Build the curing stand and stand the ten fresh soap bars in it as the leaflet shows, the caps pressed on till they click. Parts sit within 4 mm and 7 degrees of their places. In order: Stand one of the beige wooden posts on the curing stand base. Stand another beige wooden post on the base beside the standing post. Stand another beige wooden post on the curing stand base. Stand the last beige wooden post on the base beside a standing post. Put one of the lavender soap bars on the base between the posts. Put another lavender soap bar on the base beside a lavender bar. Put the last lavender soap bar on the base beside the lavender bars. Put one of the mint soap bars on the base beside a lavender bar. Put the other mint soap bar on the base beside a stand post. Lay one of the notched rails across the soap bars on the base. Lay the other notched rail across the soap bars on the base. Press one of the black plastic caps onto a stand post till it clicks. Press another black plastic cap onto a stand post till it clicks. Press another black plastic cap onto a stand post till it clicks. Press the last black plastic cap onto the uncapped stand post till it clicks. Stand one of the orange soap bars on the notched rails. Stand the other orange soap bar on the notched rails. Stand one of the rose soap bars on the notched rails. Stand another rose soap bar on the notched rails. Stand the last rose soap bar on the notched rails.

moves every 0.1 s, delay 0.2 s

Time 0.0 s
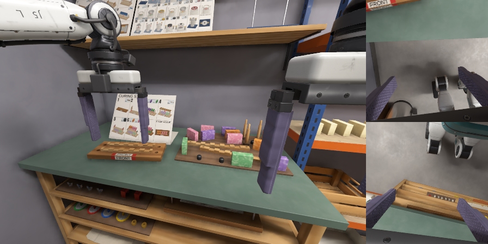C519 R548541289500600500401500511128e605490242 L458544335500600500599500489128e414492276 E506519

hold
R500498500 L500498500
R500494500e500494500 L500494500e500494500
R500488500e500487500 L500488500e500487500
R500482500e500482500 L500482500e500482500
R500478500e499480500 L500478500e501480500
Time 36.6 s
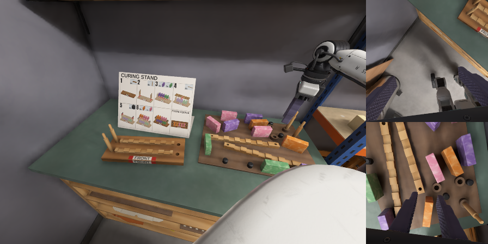C540 R614596367497600501558501582040e623539293 L397536280500600500581500559128e404484206 E464540

R536502504500501498500
R527501503500501498500
R517501502500500498500
hold
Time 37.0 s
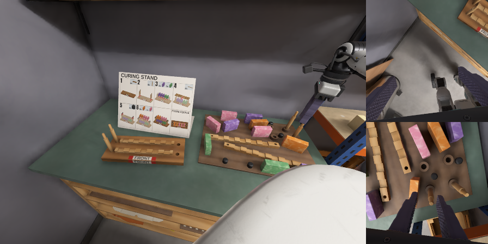C540 R633597369499600500558501581040e622538295 L397536280500600500581500559128e404484206 E464540

hold
hold
hold
R501506500
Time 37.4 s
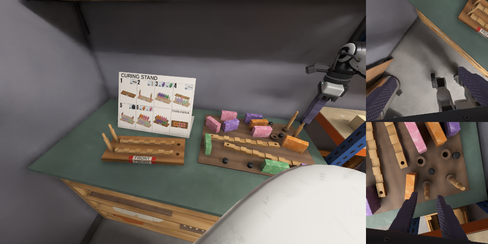C540 R635597369500600500558500581040e622538296 L397536280500600500581500559128e404484206 E464540

R502513500
R501521500
R500527500
R500530500
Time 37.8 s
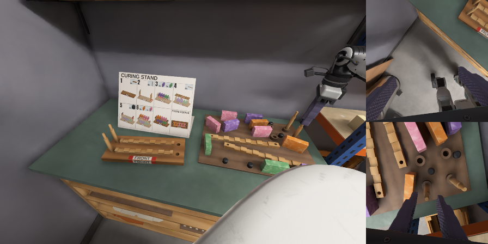C540 R636601369500600500558500581040e622538296 L397536280500600500581500559128e404484206 E464540

R500528500e500504501
R500520500e501504501
R500512500e501503500
R500505500
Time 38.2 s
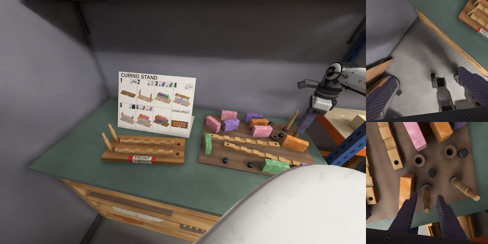C540 R636613369500600500558500581040e622538296 L397536280500600500581500559128e404484206 E464540

hold
hold
R500500500500500500460
R500500500
hold
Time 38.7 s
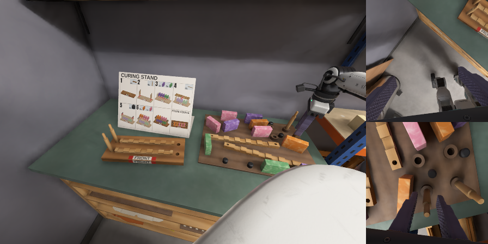C540 R636616369500600500558500581040e622540296 L397536280500600500581500559128e404484206 E464540

hold
hold
hold
R500494500
R500483500
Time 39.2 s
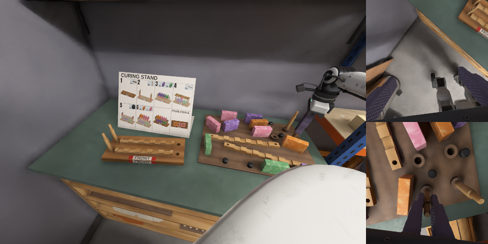C540 R636616369500600500558500581015e622540296 L397536280500600500581500559128e404484206 E464540

R496471499
R489461499
R478462498
R464471498
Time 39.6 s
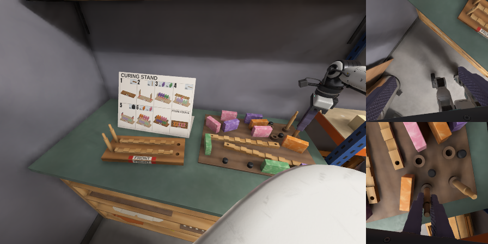C540 R635608369500600500558500581015e622539295 L397536280500600500581500559128e404484206 E464540

R454481497
R450490497499499501500
R449496497e498502506
R448499497e497504507
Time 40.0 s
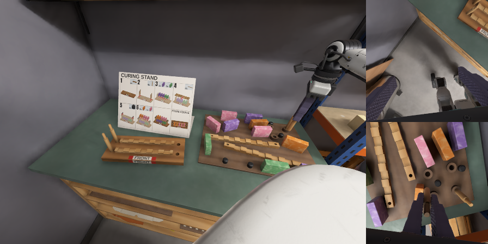C540 R621595368501600501558499581015e623538294 L397536280500600500581500559128e404484206 E464540

R448501497
R448501497
R448501497500499501500
R448500497
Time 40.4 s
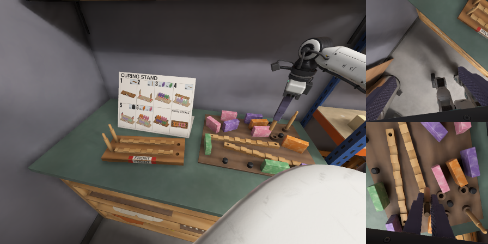C540 R598594367500600500558500582015e622539297 L397536280500600500581500559128e404484206 E464540

R448500497
R449501496
R449501496
R448500497500499500500
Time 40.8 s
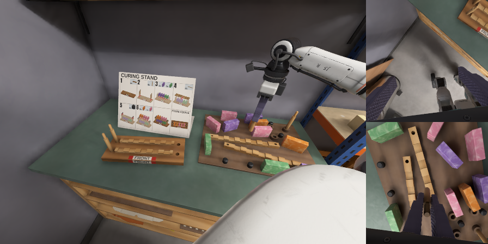C540 R575594365500600500557500582015e617539304 L397536280500600500581500559128e404484206 E464540

R448500497
R449501497
R449501497e472499525 Le500500499
R449500497e469497524
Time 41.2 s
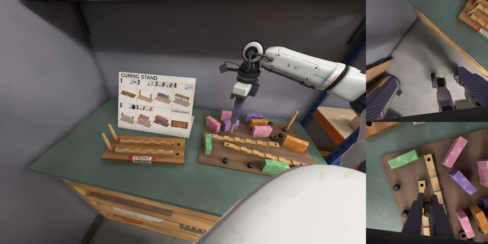C540 R552594364501600500556499583015e608540315 L397536280500600500581500559128e404484206 E464540

R448500498500499501500
R448501497
R449501497
R449501497
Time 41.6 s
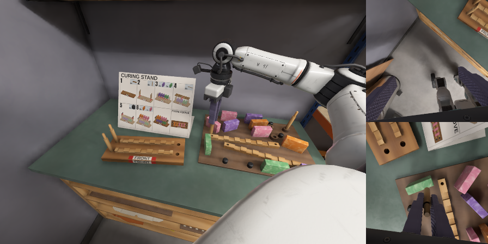C540 R529595362501600500556500583015e593539327 L397536280500600500581500559128e404484206 E464540

R450505497
R453513498
R463519498
R478523499
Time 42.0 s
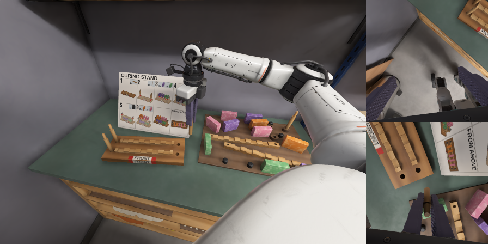C540 R506596361500600500556500583015e575540335 L397536280500600500581500559128e404484206 E464540

R490522499501499501500
R498518500
R500511500
R500505500
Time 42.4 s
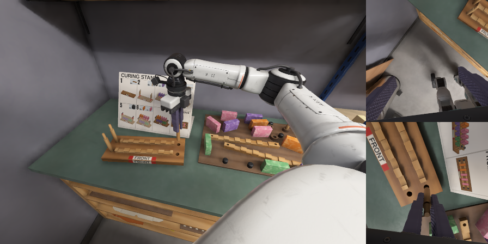C540 R495605360500600500555500583015e566544337 L397536280500600500581500559128e404484206 E464540

hold
hold
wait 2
R501503499
R502507498499500500500
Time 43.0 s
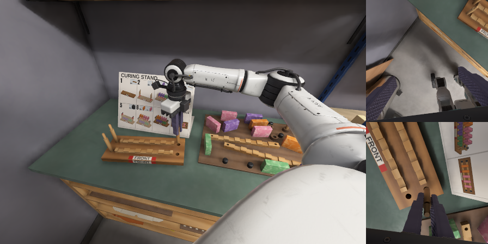C540 R495608360500600500555500584015e566545337 L397536280500600500581500559128e404484206 E464540

R502509499
R500509500
R499510500
R500510500
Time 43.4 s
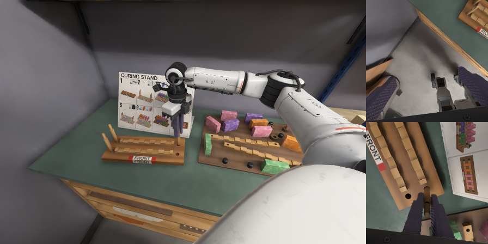C540 R495611360500600499555500584015e567546336 L397536280500600500581500559128e404484206 E464540

R500509500
R500508500
R500505500
hold
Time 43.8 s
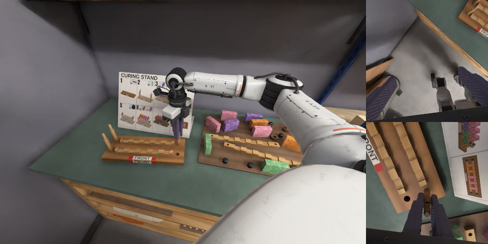C540 R495615360500600500555500584015e567547336 L397536280500600500581500559128e404484206 E464540

hold
R500501500500500500515
hold
hold
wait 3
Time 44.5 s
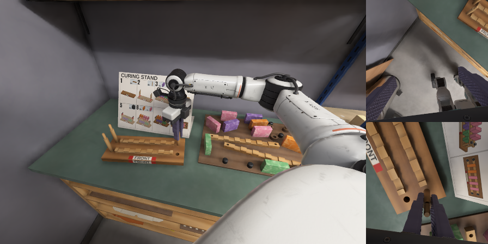C540 R495616360500600500555500584016e567548336 L397536280500600500581500559128e404484206 E464540

R500493500
R500482500e500489501
R500469500
R501458500
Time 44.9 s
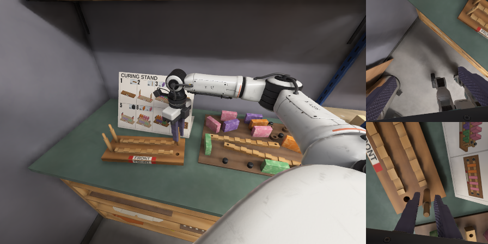C540 R495615360500600500555500584030e567548336 L397536280500600500581500559128e404484206 E464540

R509456502500502500510
R523461505501504500500
R536474507501505501500
R545489509501506502500
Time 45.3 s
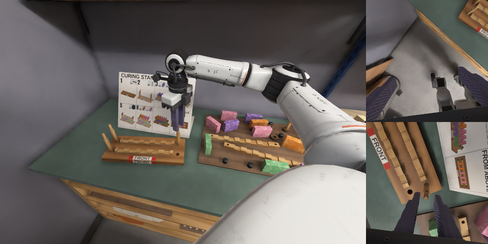C540 R497599360500600500556500583030e568541337 L397536280500600500581500559128e404484206 E464540

R549499510501507501500
R550502510501508501500
R550502510501507501500
R551502510501507501500
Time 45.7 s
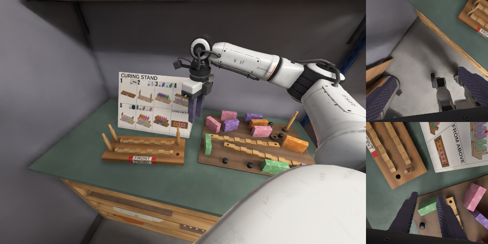C540 R516592364498600502563500577040e584539331 L397536280500600500581500559128e404484206 E464540

R551502511501508501500
R550502511501508501500
R550502510501507501500
R550502510502507501500
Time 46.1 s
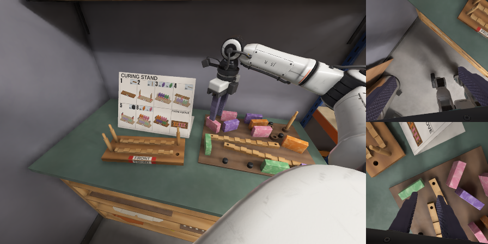C540 R538593369495600505572500569040e600540322 L397536280500600500581500559128e404484206 E464540

R550502511502508501500
R551502511502508501500
R551502511502507501500
R551502510502507500500
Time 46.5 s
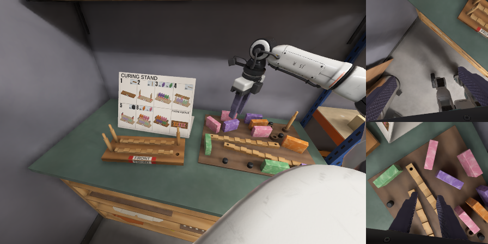C540 R560594373494600507580500561040e612539311 L397536280500600500581500559128e404484206 E464540

R550502510502508500500
R550502511502508501500e509501487
R551502511502507501500e507502490
R551501510502507500500e506502492
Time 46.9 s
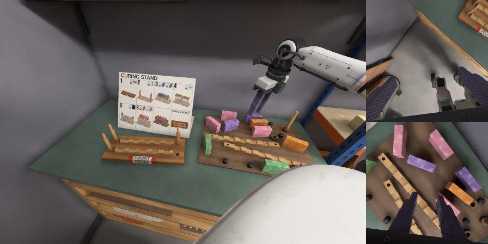C540 R583595378493599511586500551040e618538303 L397536280500600500581500559128e404484206 E464540

R550501510502508500500e503501495
R550502511502508500500
R551503511502507500500
R551502511503507500500
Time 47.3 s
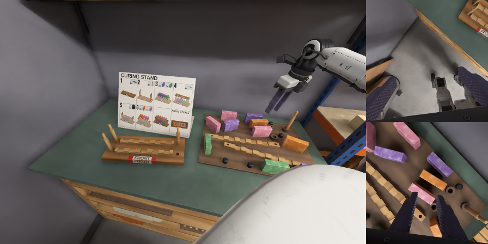C540 R606595383493599514591501541040e620539300 L397536280500600500581500559128e404484206 E464540

R547501510503507500500
R541501509502506500500
R533501508502505499500
R525501507501504499500
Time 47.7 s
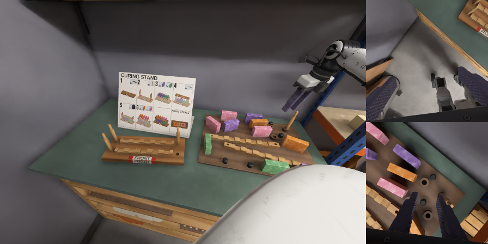C540 R628596387493598518595501531040e618539302 L397536280500600500581500559128e404484206 E464540

R515500505501503499500
R506500502
hold
hold
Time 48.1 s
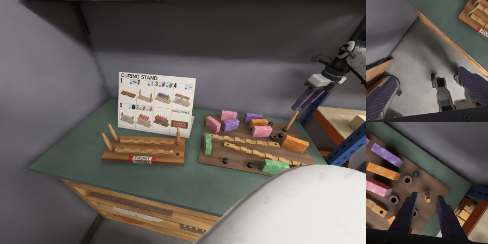C540 R639596390494598520597501525040e614539308 L397536280500600500581500559128e404484206 E464540

hold
R500506500
R500513499
R500522499
